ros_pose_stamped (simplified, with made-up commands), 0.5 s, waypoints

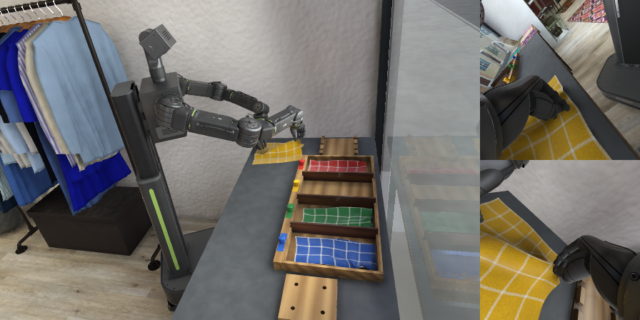R 622 -43 72, 0 0 -100, 45 89 0, 0, tips 13 37 102, 17 49 105, 3 51 104, -11 46 102, -24 48 92. L 450 48 26, 0 0 -100, 46 89 0, 0, tips 11 -43 102, 20 -36 103, 3 -45 105, -10 -38 102, -23 -40 92. Base. Camera 157 -1465 844, 11 86 -49, 97 -20 -15
right_pose: {position: {x: 0.6220, y: -0.0427, z: 0.0717}, orientation: {x: -0.233, y: -0.972, z: -0.002, w: 0.001}}
right_gripper: {position: 0.0000}
right_thumb: {thumb_x: 0.0132, thumb_y: 0.0374, thumb_z: 0.1021}
right_index: {index_x: 0.0173, index_y: 0.0492, index_z: 0.1047}
right_middle: {middle_x: 0.0031, middle_y: 0.0508, middle_z: 0.1043}
right_ring: {ring_x: -0.0107, ring_y: 0.0461, ring_z: 0.1022}
right_little: {little_x: -0.0235, little_y: 0.0475, little_z: 0.0918}
left_pose: {position: {x: 0.4503, y: 0.0482, z: 0.0256}, orientation: {x: 0.235, y: 0.972, z: -0.001, w: 0.001}}
left_gripper: {position: 0.0000}
left_thumb: {thumb_x: 0.0115, thumb_y: -0.0433, thumb_z: 0.1018}
left_index: {index_x: 0.0196, index_y: -0.0356, index_z: 0.1032}
left_middle: {middle_x: 0.0033, middle_y: -0.0447, middle_z: 0.1051}
left_ring: {ring_x: -0.0104, ring_y: -0.0384, ring_z: 0.1022}
left_little: {little_x: -0.0232, little_y: -0.0398, little_z: 0.0921}
base: {forward: 0.0000, left: 0.0000, turn_left: 0.000}

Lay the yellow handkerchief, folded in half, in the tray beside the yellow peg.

right_pose: {position: {x: 0.6219, y: -0.0426, z: 0.0717}, orientation: {x: -0.233, y: -0.972, z: -0.002, w: 0.001}}
right_thumb: {thumb_x: 0.0138, thumb_y: 0.0412, thumb_z: 0.1008}
right_index: {index_x: 0.0170, index_y: 0.0445, index_z: 0.1031}
right_middle: {middle_x: 0.0032, middle_y: 0.0498, middle_z: 0.1038}
right_ring: {ring_x: -0.0107, ring_y: 0.0460, ring_z: 0.1022}
right_little: {little_x: -0.0236, little_y: 0.0475, little_z: 0.0918}
left_pose: {position: {x: 0.4572, y: 0.0390, z: 0.0425}, orientation: {x: 0.235, y: 0.972, z: 0.000, w: 0.000}}
left_gripper: {position: 0.0409}
left_thumb: {thumb_x: 0.0120, thumb_y: -0.0127, thumb_z: 0.1044}
left_index: {index_x: 0.0181, index_y: -0.0650, index_z: 0.1057}
left_middle: {middle_x: 0.0032, middle_y: -0.0661, middle_z: 0.1055}
left_ring: {ring_x: -0.0109, ring_y: -0.0655, ring_z: 0.1020}
left_little: {little_x: -0.0239, little_y: -0.0667, little_z: 0.0923}
